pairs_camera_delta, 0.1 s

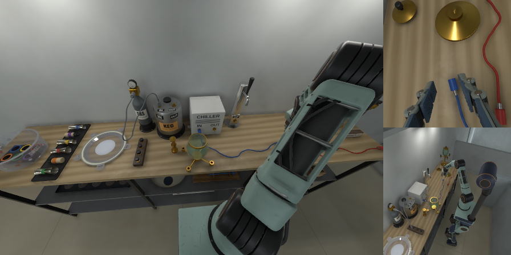R 589 19 765, 40 43 81, 33 75 -57, 45. Base. Head -5 47. Camera 685, 0 -68 -73

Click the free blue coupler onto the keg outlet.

position x=-1 y=+18 z=+20 rotation rx=+0.0 ry=-0.4 rz=+0.0 | base forward=+0 left=+0 turn_left=+0.0
